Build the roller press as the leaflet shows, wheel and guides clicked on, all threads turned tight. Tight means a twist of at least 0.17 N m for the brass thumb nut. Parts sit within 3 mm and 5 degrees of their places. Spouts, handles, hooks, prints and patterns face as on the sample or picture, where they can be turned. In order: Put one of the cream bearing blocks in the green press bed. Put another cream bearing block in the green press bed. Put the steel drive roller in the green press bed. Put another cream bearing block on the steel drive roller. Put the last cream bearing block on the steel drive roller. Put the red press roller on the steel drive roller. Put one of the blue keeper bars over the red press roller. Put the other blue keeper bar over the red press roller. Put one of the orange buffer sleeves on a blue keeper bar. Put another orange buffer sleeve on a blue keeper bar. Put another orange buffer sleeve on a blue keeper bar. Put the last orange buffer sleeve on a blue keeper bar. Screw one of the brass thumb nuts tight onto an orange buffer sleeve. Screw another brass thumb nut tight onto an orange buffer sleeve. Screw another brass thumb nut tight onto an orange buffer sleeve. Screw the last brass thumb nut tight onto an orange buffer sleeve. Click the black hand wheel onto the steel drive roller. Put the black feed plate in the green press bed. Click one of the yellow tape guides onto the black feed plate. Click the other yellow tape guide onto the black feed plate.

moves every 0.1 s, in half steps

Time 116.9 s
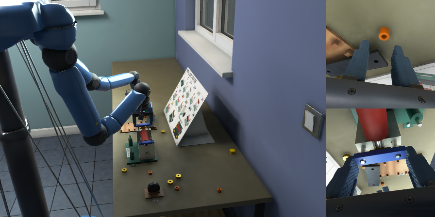C525 R465688604494594535401500484074e424655520 L463711685528594480559499580036e395640637

R504502499
R504502501
R503502503
R499504501
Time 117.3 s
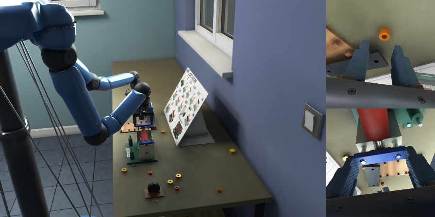C525 R465689604494594534401499484074e424654521 L463710685528594480559499580036e395640637

R499506499
R500506497
R499508499
R499508499
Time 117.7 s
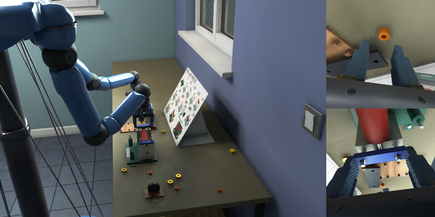C525 R465690604494594534401500484074e423655520 L463711685528594480559499580036e395640637

R501508499
R501508499
R500510500
R499510499
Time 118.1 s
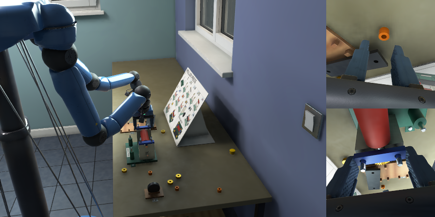C525 R465693604494594534401500484074e423655520 L463711685528594480559499580036e395640637

R499508499
R501506499
hold
hold
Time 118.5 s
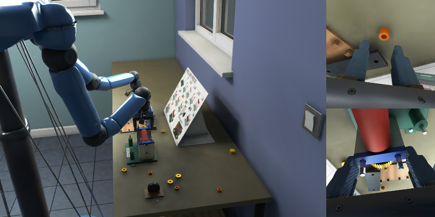C525 R465694604494594534401500484074e423655520 L463710685528594480559499580036e395640637

hold
R499500499500500500510 L500514503
L499528507499498501500
L499532504
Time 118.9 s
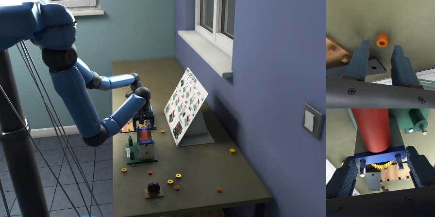C525 R465694604494594535401500484077e423655520 L463714686528594480559500581036e396638639

L499526501
L500514500
R500498500
hold
L500500500500500500476
